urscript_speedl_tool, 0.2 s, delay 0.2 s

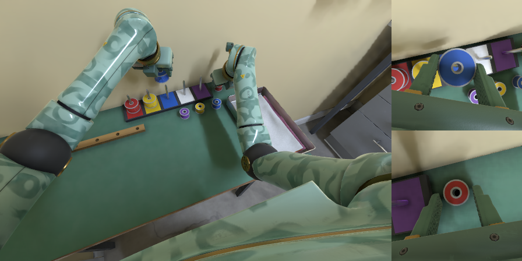R 98 493 537, -17 87 47, 94 0 34, 45. L -115 376 466, 5 87 50, 100 -1 -7, 49. Base. Head -20 57. Camera 524, 0 84 54, 100 0 0

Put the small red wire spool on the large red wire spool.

speedl(in_tool([-0.001, 0.000, 0.015, 0.00, 0.00, 0.00]), a=5) # right
rq_move(151) # right
speedl(in_tool([0.002, 0.010, 0.003, 0.00, 0.00, 0.00]), a=5) # left
rq_move(165) # left
set_base([0.000, 0.000, 0.00])
set_head([0.00, 0.00])
